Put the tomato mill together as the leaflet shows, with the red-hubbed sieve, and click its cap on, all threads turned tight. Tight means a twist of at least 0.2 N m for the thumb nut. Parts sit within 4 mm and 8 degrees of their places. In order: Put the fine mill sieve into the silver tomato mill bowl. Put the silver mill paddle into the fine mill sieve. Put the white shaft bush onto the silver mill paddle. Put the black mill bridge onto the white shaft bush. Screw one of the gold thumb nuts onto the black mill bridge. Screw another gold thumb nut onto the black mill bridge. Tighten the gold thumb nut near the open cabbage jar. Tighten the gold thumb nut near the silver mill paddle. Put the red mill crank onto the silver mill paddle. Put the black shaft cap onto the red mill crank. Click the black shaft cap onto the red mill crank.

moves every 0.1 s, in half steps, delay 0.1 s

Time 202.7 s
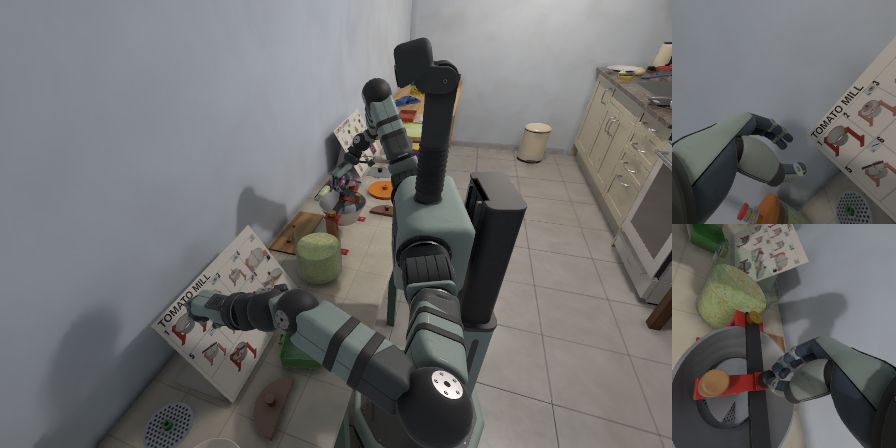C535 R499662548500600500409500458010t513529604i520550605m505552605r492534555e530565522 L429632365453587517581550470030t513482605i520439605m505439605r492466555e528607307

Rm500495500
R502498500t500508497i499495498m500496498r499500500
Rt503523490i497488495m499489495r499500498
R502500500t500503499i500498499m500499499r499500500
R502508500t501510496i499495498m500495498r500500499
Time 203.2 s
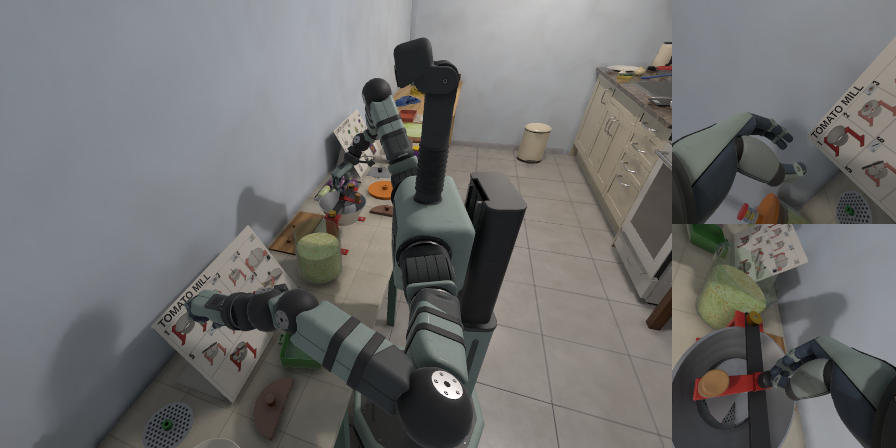C535 R499662548500600500409500458000t513538602i519545604m505545603r491534555e530564522 L429632365453587517581550470030t513482605i520439605m505439605r492466555e528607307

R502514500t501502499i500497499m501500500r500500498e481514508
R502516500t500497501i500499500m500502501e475516507
R502522502t500499501i500498500m500501501r500500498e475518509
R505526503r500500498e482518512
R505530505t501500501m500500501
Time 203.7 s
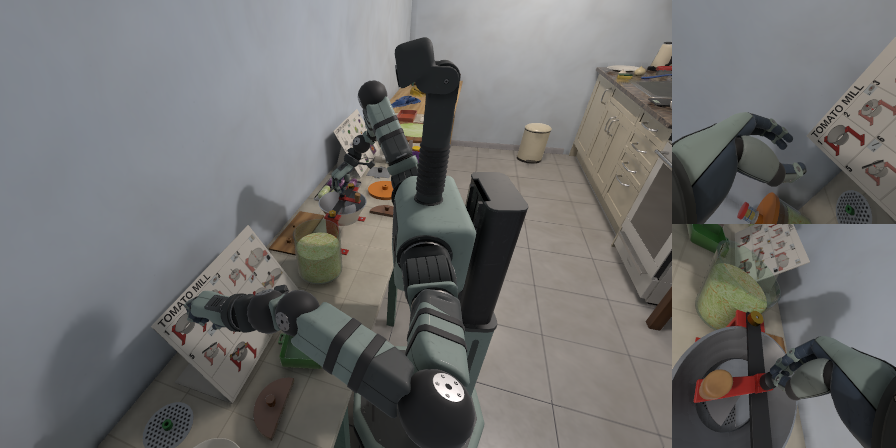C535 R498664547499600501409499458000t513539601i520545605m505545603r491534552e526567523 L429633364453587517581550470030t513482605i520439605m505439605r492466555e528607307

Rt501498501
hold
hold
R505520505
R505510505
R505502505t500495502i500501500m500504502r500500501
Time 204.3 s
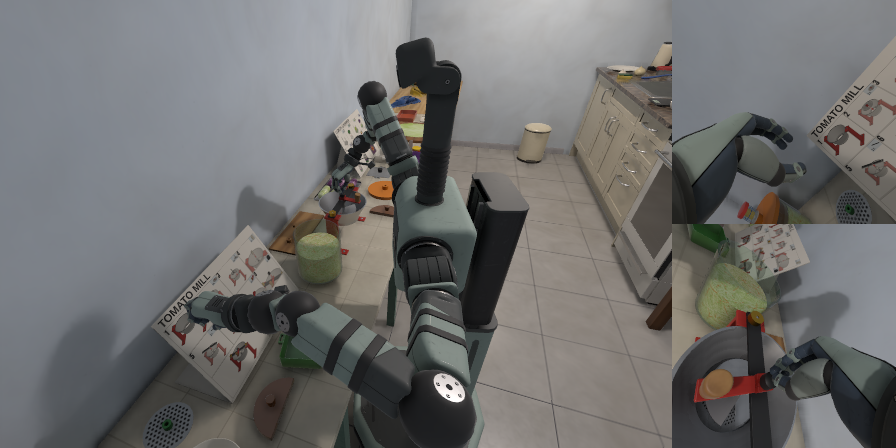C535 R498664547499600501409499458000t513539601i520545605m505544603r491534551e526567523 L429633364453587517581550470030t513482605i520439605m505439605r492466555e528607307

R505496503t500488503i501508500m500509502r500500503
R504496501t500483503i501512500m500513502r500500504
Rt500484502i500511500
hold
R502498500t500496500
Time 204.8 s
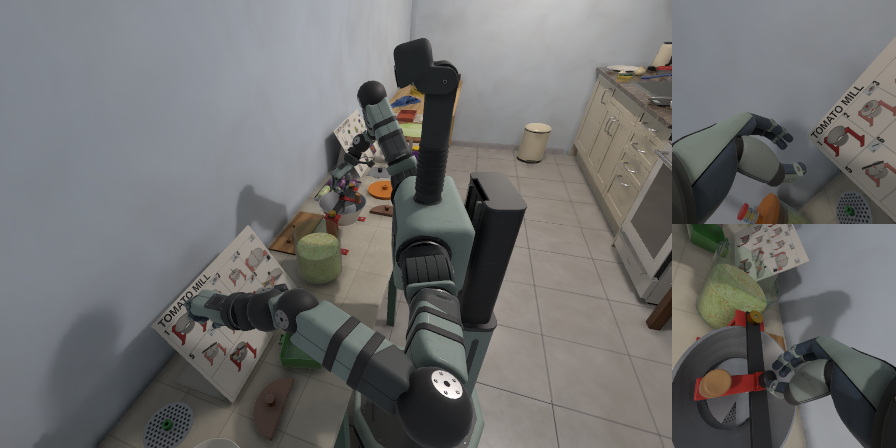C535 R499663548500600500409500458021t513523605i520556605m505556605r491534555e526566522 L429632365453587517581550470030t513482605i520439605m505439605r492466555e528607307

hold
hold
hold
R502500500
R502506500t500501500
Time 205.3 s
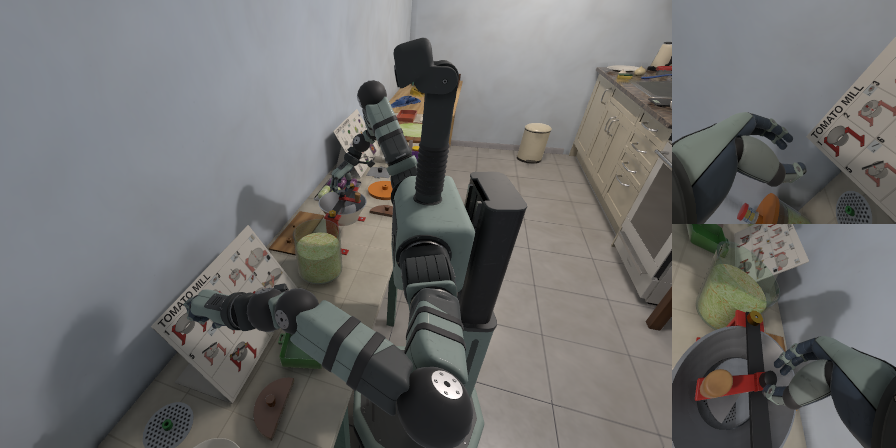C535 R499663548500600500409500458025t513520604i520558605m505557605r491534555e526566522 L429632365453587517581550470030t513482605i520439605m505439605r492466555e528607307

R502514500
R502518500
R502516502
hold
R502502500
